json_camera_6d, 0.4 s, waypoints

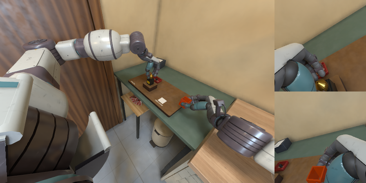R 276 57 503, -48 -1 88, 81 -39 44, 34, tips 21 29 153, 29 83 154, 5 82 155. L 102 -120 662, 0 76 65, -77 41 -49, 35, tips 21 -30 153, 34 -85 154, 9 -86 155. Base. Camera 470, 0 -75 -66
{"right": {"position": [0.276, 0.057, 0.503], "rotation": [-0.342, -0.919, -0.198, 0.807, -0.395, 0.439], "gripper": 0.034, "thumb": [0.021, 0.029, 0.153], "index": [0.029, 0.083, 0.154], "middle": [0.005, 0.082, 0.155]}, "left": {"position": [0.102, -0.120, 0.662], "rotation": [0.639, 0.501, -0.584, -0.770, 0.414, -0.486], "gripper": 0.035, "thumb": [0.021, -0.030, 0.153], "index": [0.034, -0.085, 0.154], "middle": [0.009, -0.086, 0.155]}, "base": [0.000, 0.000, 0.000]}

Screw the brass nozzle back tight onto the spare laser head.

{"right": {"position": [0.276, 0.057, 0.503], "rotation": [-0.341, -0.919, -0.198, 0.807, -0.394, 0.439], "gripper": 0.019, "thumb": [0.023, 0.057, 0.145], "index": [0.029, 0.065, 0.148], "middle": [0.006, 0.071, 0.150]}, "left": {"position": [0.102, -0.119, 0.664], "rotation": [0.991, 0.092, -0.101, -0.136, 0.652, -0.746], "gripper": 0.035, "thumb": [0.021, -0.031, 0.153], "index": [0.034, -0.086, 0.154], "middle": [0.009, -0.085, 0.155]}, "base": [0.000, 0.000, 0.000]}
